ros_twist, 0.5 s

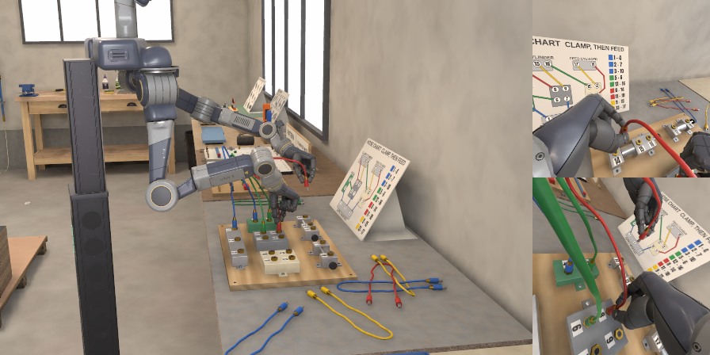R 439 -259 947, -4 6 -100, 88 47 -1, 2, tips 15 34 125, 16 57 126, 7 44 64, -10 42 57, -22 41 52. L 581 -143 1033, -23 -69 -68, -95 31 1, 2, tips 12 -35 124, 16 -58 126, 6 -46 62, -11 -43 55, -22 -42 50. Base. Camera -210 -1888 1524, 34 91 -25, 94 -35 -1

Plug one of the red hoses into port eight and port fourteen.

right_twist: {linear: {x: 0.010, y: -0.061, z: 0.100}, angular: {x: 0.00, y: 0.00, z: 0.00}}
right_gripper: {position: 0.014}
right_thumb: {thumb_x: 0.000, thumb_y: -0.013, thumb_z: -0.002}
right_index: {index_x: -0.003, index_y: 0.015, index_z: -0.001}
right_middle: {middle_x: 0.000, middle_y: -0.001, middle_z: 0.017}
right_ring: {ring_x: 0.000, ring_y: -0.002, ring_z: 0.012}
right_little: {little_x: 0.002, little_y: -0.002, little_z: 0.011}
left_twist: {linear: {x: -0.002, y: 0.001, z: -0.016}, angular: {x: 0.01, y: 0.01, z: 0.00}}
left_gripper: {position: 0.000}
left_thumb: {thumb_x: 0.000, thumb_y: 0.000, thumb_z: 0.000}
left_index: {index_x: 0.000, index_y: 0.000, index_z: 0.000}
left_middle: {middle_x: 0.000, middle_y: 0.000, middle_z: 0.000}
left_ring: {ring_x: 0.000, ring_y: 0.000, ring_z: 0.000}
left_little: {little_x: 0.000, little_y: 0.000, little_z: 0.000}
cmd_vel: {linear: {x: 0.000, y: 0.000}, angular: {z: 0.000}}
